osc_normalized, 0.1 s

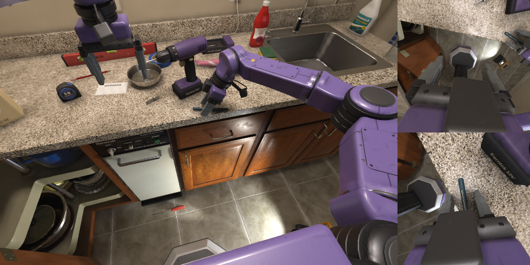R 597 -160 17, 10 36 -93, 96 -29 -1, 50. L 536 73 242, 0 0 -100, 0 -100 0, 94. Camera 122 -18 506, 59 -14 -80, -24 -97 0

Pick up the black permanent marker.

[0.001, 0.002, -0.001, 0.000, 0.000, 0.000, 0.11, 0.000, 0.000, 0.000, 0.000, 0.000, 0.000, -1.00]
